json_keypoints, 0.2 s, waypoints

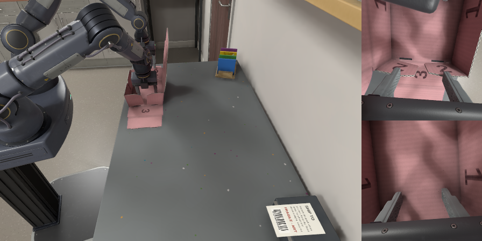R 499 101 17, 6 24 -97, 97 -24 0, 70. L 529 243 83, 0 1 -100, -97 24 0, 75. Base. Camera 397 -810 629, 21 72 -66, 95 -30 -3
{"right": {"points": [491.3, 72.1, 132.9, 455.1, 112.1, 16.6, 542.4, 90.7, 16.8]}, "left": {"points": [528.9, 242.1, 203.3, 482.5, 255.0, 83.5, 574.9, 231.8, 83.1]}, "base": [0.0, 0.0, 0.000]}

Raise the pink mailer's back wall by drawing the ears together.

{"right": {"points": [489.2, 71.4, 119.8, 452.4, 110.3, 3.3, 539.6, 88.7, 3.3]}, "left": {"points": [529.6, 241.4, 189.1, 487.6, 252.4, 68.4, 575.2, 230.4, 69.7]}, "base": [0.1, -0.1, -0.001]}
